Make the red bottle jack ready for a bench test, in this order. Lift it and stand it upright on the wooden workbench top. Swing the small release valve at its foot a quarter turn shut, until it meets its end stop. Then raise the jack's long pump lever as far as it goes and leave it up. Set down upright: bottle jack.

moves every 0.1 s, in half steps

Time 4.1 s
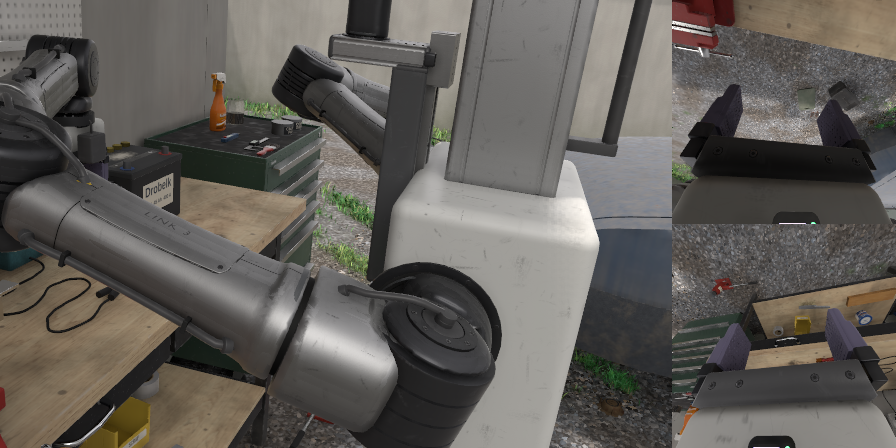C520 R542602597500600500473500404094e492539535 L417578457500600500527500596094e434544378

hold
L505496491
L514488478
L525478464
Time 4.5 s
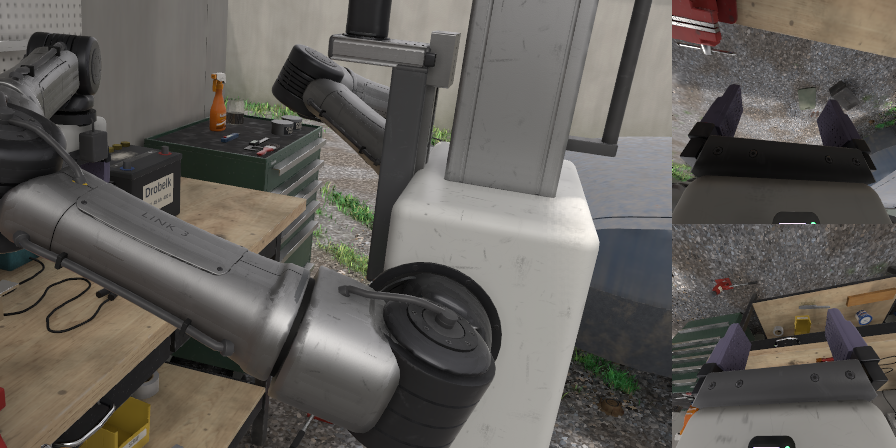C520 R542602597500600500473500404094e492539535 L419576454500600500527500596094e434543376

L532470451
L537464440
L543460432
L544460434
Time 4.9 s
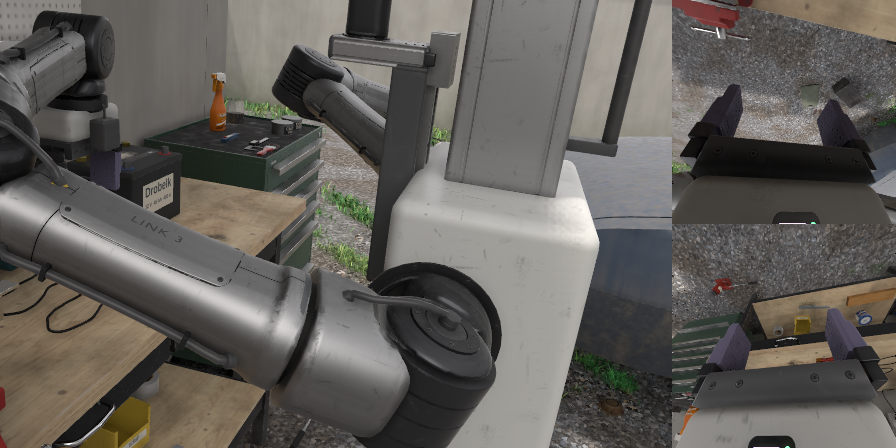C520 R542602597500600500473500404094e492539535 L427569441499600500527500596094e434539363

L538464441
L528472453e509480455
L521480465
L513488480
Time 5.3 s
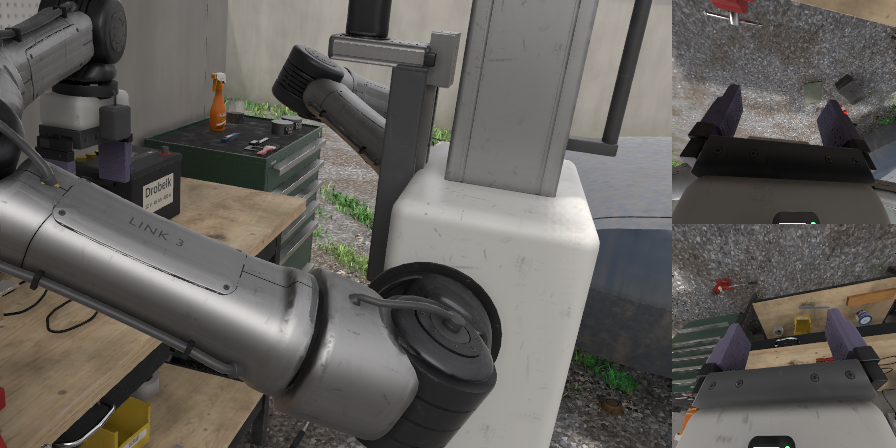C520 R542602597500600500473500404094e492539535 L433563432500600500527500596094e435536353

hold
L502500499
hold
hold
B500499500
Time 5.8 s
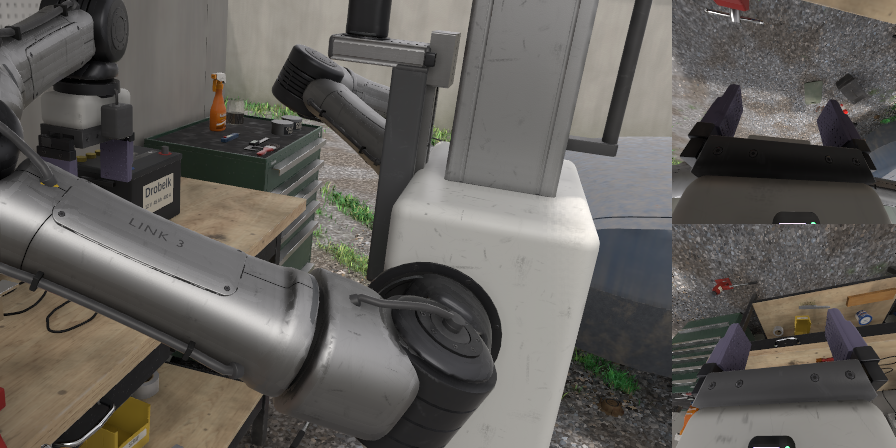C520 R542602597500600500473500404094e492539535 L433563432500600500527500596094e435535352

B500495500
B500489501
B500483502
B500478502
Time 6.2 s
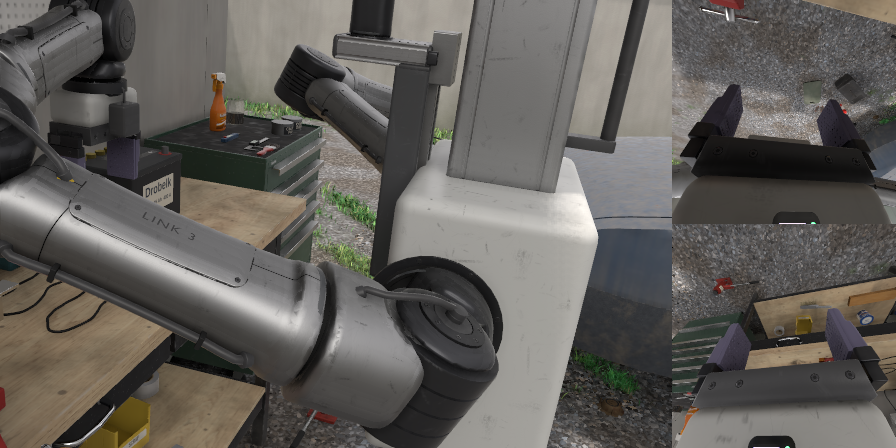C520 R543602602500600500473500404094e492539539 L435563436500600500527500596094e437535356

B500473502
B500468503
B501463504
B501458504
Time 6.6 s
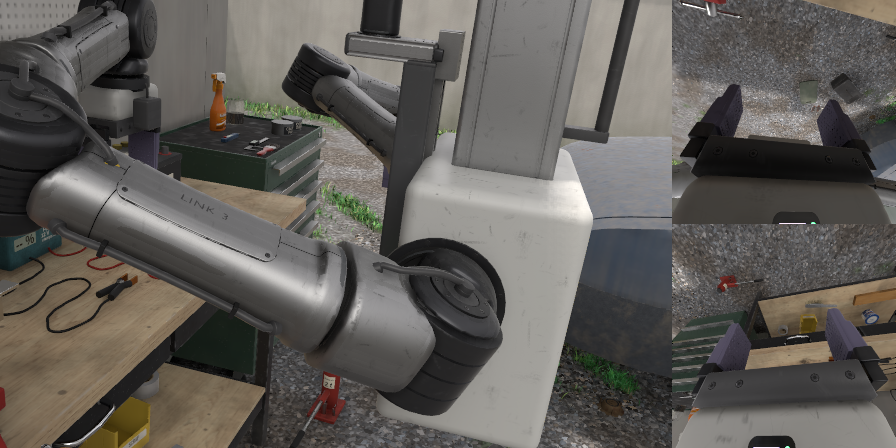C520 R545602616500600500474500403094e495539551 L438563449500600500526500597094e441535367

B499453504
B499449504
B500445505
B500442505
